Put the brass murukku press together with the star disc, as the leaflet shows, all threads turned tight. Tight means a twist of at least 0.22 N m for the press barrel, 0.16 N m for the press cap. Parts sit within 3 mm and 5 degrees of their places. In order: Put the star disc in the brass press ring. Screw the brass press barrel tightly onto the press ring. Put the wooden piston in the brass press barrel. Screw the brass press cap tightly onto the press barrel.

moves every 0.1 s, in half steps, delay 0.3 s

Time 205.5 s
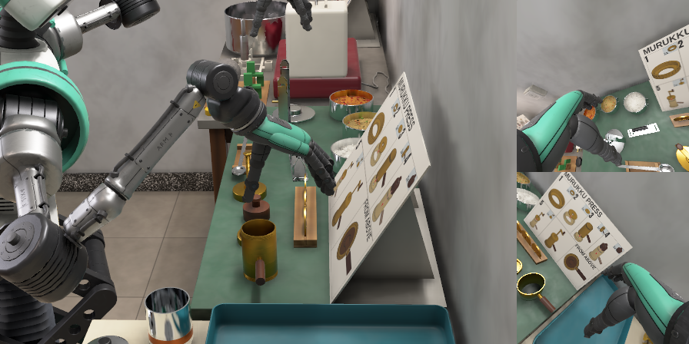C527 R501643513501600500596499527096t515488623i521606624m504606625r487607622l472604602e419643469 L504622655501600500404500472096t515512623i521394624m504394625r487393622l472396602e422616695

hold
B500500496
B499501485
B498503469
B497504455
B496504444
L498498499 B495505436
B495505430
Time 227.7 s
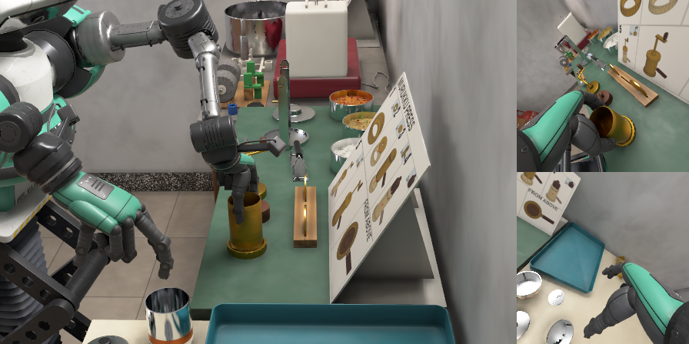C527 R446643466501600500598499479096t515488623i524605624m506606625r490540566l479539560e353643466 L483681568500600500471500404053t515488624i524419625m506420626r490458556l478458551e459610621

L502512501500600503500
L500512500500604503500
L499512502500604503500
L499514502500606503500
L497514500500606503500
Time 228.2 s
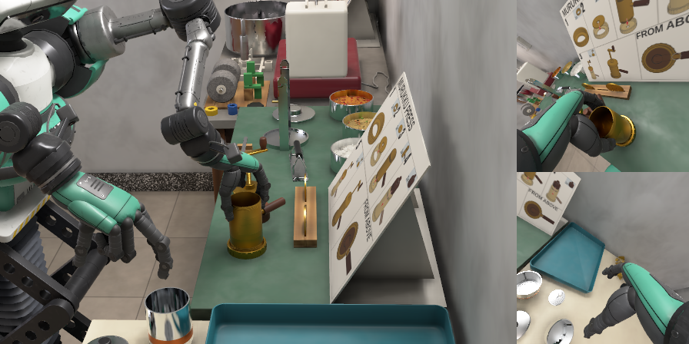C527 R446643466501600500598499479096t515488623i524605624m506606625r490540566l479539560e353643466 L483681568500600500414500449053t514488624i524419625m506420625r490458556l478458551e461604635

L497512500500604503500
L497514500500604503500
L494514501500606503500
L493516502500606503500
L493516502499602504500
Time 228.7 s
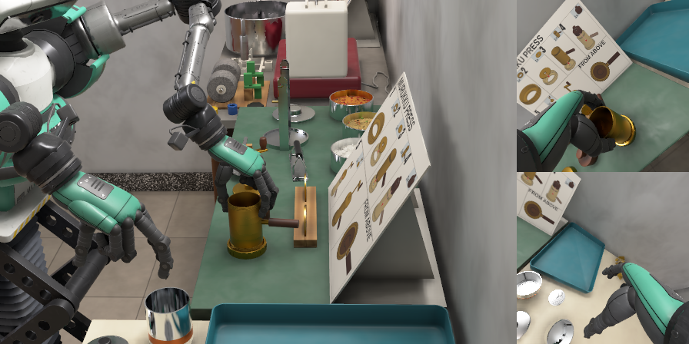C527 R446643466501600500598499479096t515488623i524605624m506606625r490540566l479539560e353643466 L484681568501600500409500542053t514488624i524420625m506420625r490458556l478458551e460604659

L493514500496592512500
L491514498498586516500
L493514500500600507500t507457487m500521494r500499499
L499516502499620494500
L499516502498622493500
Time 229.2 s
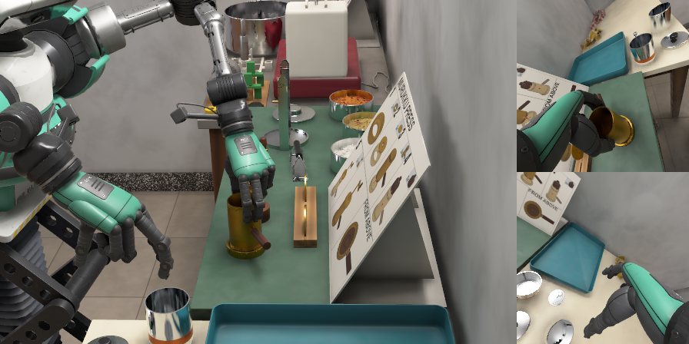C527 R446643466501600500598499479096t515488623i524605624m506606625r490540566l479539560e353643466 L483681568496600500486499599053t513488624i523420625m506420625r490458556l478458551e459612669

L499516502500612497500
L499516502502606501500
L500516503503606502500
L500516503502606501500
L502514501502604501500
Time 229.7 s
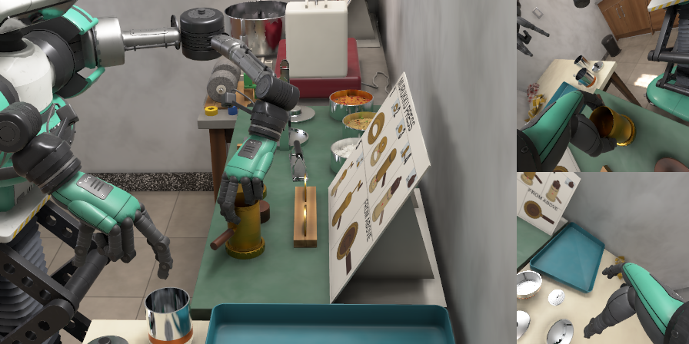C527 R446643466501600500598499479096t515488623i524605624m506606625r490540566l479539560e353643466 L483681568501600499573500569053t516488624i524420625m506420625r490457556l478458551e464627654

L503514502503604500500t502457487
L503516502503604500500
L503514502503594500500
L503514502503578500500
L503514502503554500500
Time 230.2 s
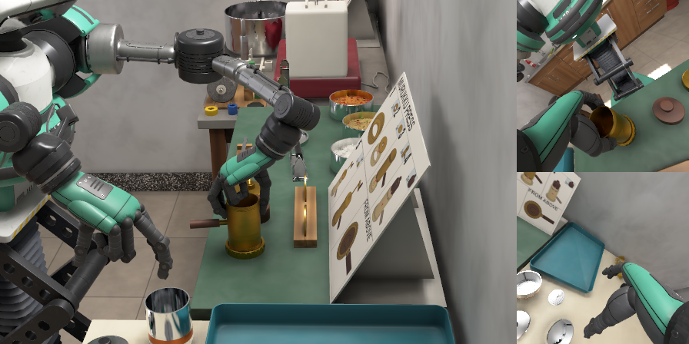C527 R446643466501600500598499479096t515488623i524605624m506606625r490540566l479539560e353643466 L483682568500600499598500479053t516488624i524419625m506420625r490457556l478458551e463629627

hold
L504514501500506500500
L504514501500502500500
hold
hold
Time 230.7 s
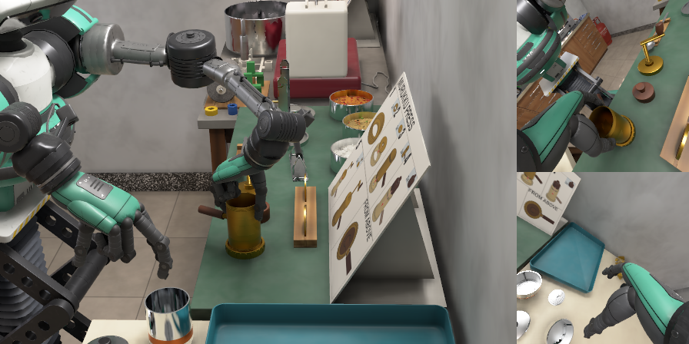C527 R446643466501600500598499479096t515488623i524605624m506606625r490540566l479539560e353643466 L483682568500600500581500442053t515488624i524419625m506420625r490457556l478458551e461626620

L506510502t501477496i499511499m500511498e500490500
L506504502t500501500i500501500m500501500e500486500
L506500502i500499500m500499500e500490497
L506496502500496500500t501502500i500499500m500499500e499492502
L503496502501472498500t501501500i500498500m500499500e503498512
L502496501501444498500t501502500i500498500m500498500
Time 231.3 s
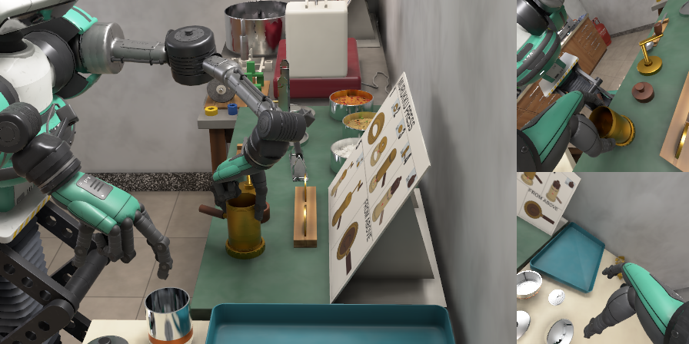C527 R446643466501600500598499479096t515488623i524605624m506606625r490540566l479539560e353643466 L483681568500600500581500441056t514489624i524418625m506418625r490457556l478458551e461624620

L499498502498418499500t501508500i500492500m500492500r500501504l500502502
L499500502498400499500t500506500m500491500l501503503e519504582
L499502502497392500500t500503500i500496500m500494500r500502507l501502505
L499500502497390500500t500499500i500501500m500501500e509498612
L499500502499390502500r500500504
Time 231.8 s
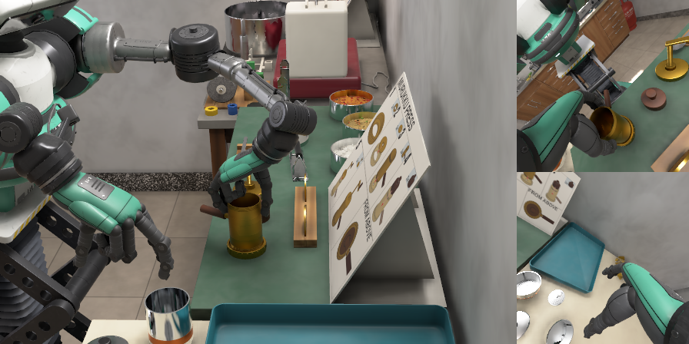C527 R446643466501600500598499479096t515488623i524605624m506606625r490540566l479539560e353643466 L484681568501600500599499486067t515495624i524412625m506412625r490458558l478459552e464625631

L499500502500390500500r500500502l500500502e491488608
L499500502498390499500r500500502
L500500500497392498500l500500502e479464587
L497500500498402499500r500500502l500500502
L499500502498412499500r500501501e480432537
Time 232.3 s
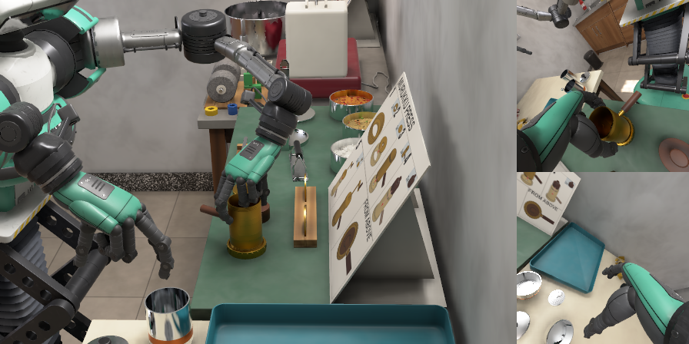C527 R446643466501600500598499479096t515488623i524605624m506606625r490540566l479539560e353643466 L484681568500600502563499578069t515495624i524411625m506411625r490459564l479461557e463622659

L499500502498420499500
L499498502498430499500
L497498500500436500500
L497500500500436500500e490454483
L500500500500432500500
